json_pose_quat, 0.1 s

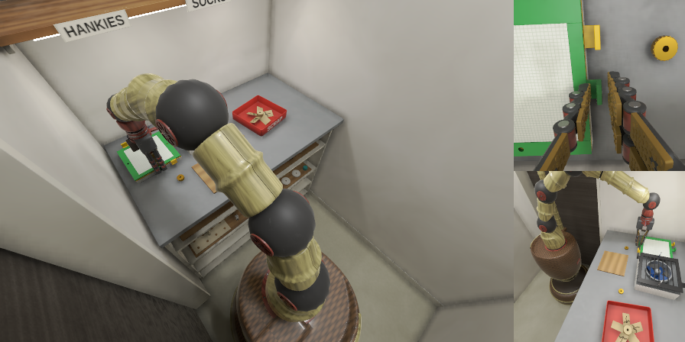R 681 104 849, 0 0 -100, -100 -1 0, 20. Base. Camera 34 144 1512, 45 -39 -80, -65 -76 0
{"arm": {"position": [0.681, 0.104, 0.849], "rotation": [0.001, -0.712, 0.703, -0.001], "gripper": 0.020}, "base": [0.000, 0.000, 0.000]}

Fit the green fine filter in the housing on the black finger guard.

{"arm": {"gripper": 0.000}}
